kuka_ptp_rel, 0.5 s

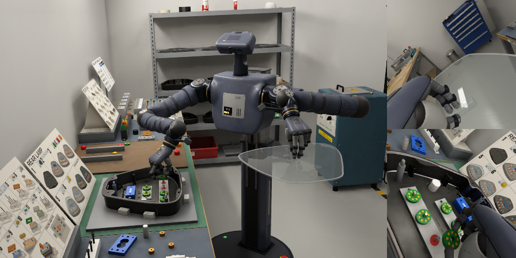R joints 70 26 -79 102 35 -95 87, 570 -80 67, 0 0 -100, 95 -30 0, 16, tips 17 25 107, 18 67 108, 6 45 63, -11 43 56, -22 42 51. L joints 62 90 -48 133 52 -98 82, 429 447 233, 13 14 -98, -68 -71 -19, 7, tips 15 -35 124, 23 -57 125, 6 -57 125, -10 -43 56, -22 -42 51. Torso joints 703. Base. Camera 1667 956 734, -76 -59 -29, -60 80 -4

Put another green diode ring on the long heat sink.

R: PTP_REL {A1 -0.88, A2 -2.25, A3 -0.72, A4 -2.71, A5 -1.37, A6 1.00, A7 0.32}
R: GRIP(0.4)
L: PTP_REL {A1 -0.04, A2 0.05, A3 -0.04, A4 -0.11, A5 0.00, A6 0.16, A7 -0.06}
L: GRIP(0.0)
